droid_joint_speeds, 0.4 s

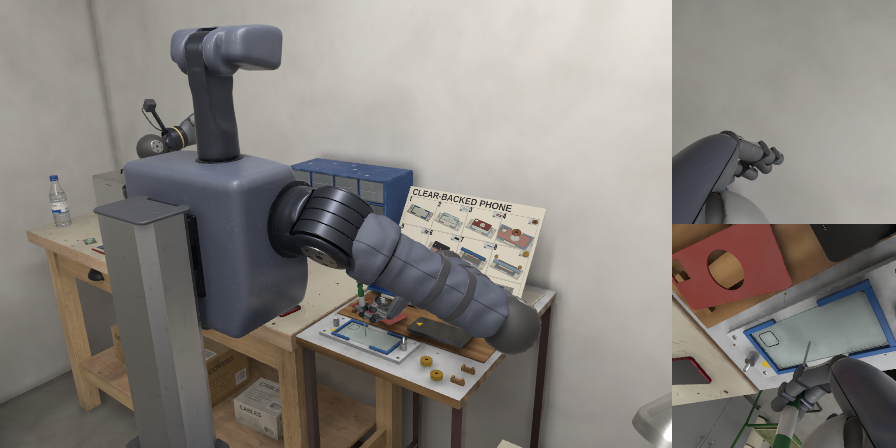R joints 41 45 -62 102 109 -64 105, 404 -33 127, -33 94 4, -1 4 -100, 48, tips 15 13 124, 25 75 125, 4 77 125, -10 43 56, -22 41 51. L joints 32 19 53 134 62 -85 72, 433 407 526, 71 -68 17, -67 -73 -14, 96, tips 15 12 123, 21 -106 124, 4 -106 125, -13 -107 122, -28 -104 102. Torso joints 808. Base. Camera -552 -718 701, 74 59 -32, 61 -79 -4

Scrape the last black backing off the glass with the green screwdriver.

[-0.02, 0.05, 0.02, 0.00, 0.03, -0.02, -0.04, 0.65, 0.000, 0.000, 0.000, 0.000, 0.000, 0.000, 0.000, 0.000, 0.000, 0.000, 0.000, 0.000, 0.000, 0.000, 0.000, 0.00, 0.00, 0.00, -0.01, 0.00, 0.00, -0.01, 0.00, 0.000, 0.000, 0.000, 0.000, 0.000, 0.000, 0.000, 0.000, 0.000, 0.000, 0.000, 0.000, 0.000, 0.000, 0.000, 0.000, 0.000, 0.000, 0.000]
